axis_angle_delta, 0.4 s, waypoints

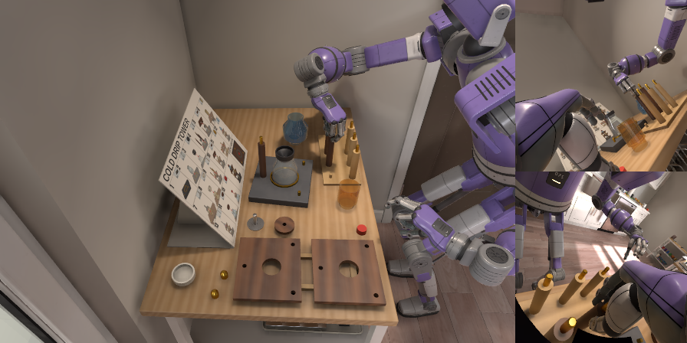R 439 -20 136, 0 0 -100, -64 77 0, 17, tips 15 28 125, 24 60 126, 6 60 126, -10 41 66. L 294 283 95, 58 -53 -62, -46 42 -78, 73, tips 15 -3 125, 24 -91 126, 6 -90 125, -10 -40 66. Base. Camera 581 892 827, 8 -73 -68, -100 -6 -5

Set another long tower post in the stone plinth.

right position: 0.0 0.1 1.7; gripper: 0.2; thumb: 0.0 0.5 -0.1; index: 0.0 0.0 -0.1; middle: 0.0 -0.2 -0.2; ring: 0.0 0.0 -0.2
left position: 0.0 0.0 0.0; gripper: 7.3; thumb: 0.0 0.0 0.0; index: 0.0 0.0 0.0; middle: 0.0 0.0 0.0; ring: 0.0 0.0 0.0
base: 0.0 0.0 0.0
